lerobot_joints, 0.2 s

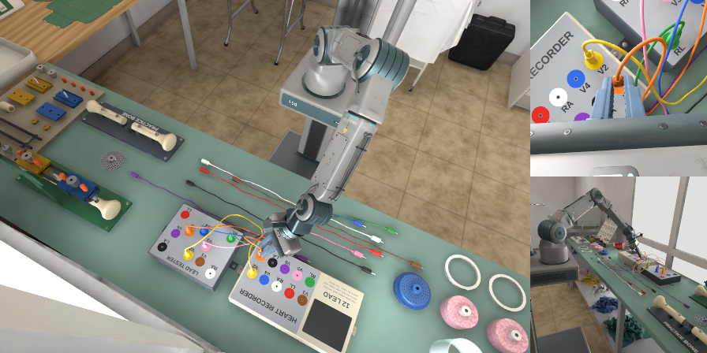R joints -35 56 -25 85 -17 27 76, 709 111 114, 41 -35 -84, -63 -77 1, 12. Torso joints 565. Base. Camera 951 207 958, -46 -22 -86, -49 87 5
{"j1.pos": -34.9, "j2.pos": 55.6, "j3.pos": -25.4, "j4.pos": 85.1, "j5.pos": -17.3, "j6.pos": 27.3, "j7.pos": 76.4, "grip.pos": 11, "t1.pos": 565.3, "forward.pos": 0.0, "left.pos": 0.0, "turn_left.pos": 0.0}

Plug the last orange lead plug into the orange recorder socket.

{"j1.pos": -34.9, "j2.pos": 55.7, "j3.pos": -25.4, "j4.pos": 85.1, "j5.pos": -17.2, "j6.pos": 27.3, "j7.pos": 76.5, "grip.pos": 0, "t1.pos": 565.2, "forward.pos": 0.0, "left.pos": 0.0, "turn_left.pos": 0.0}
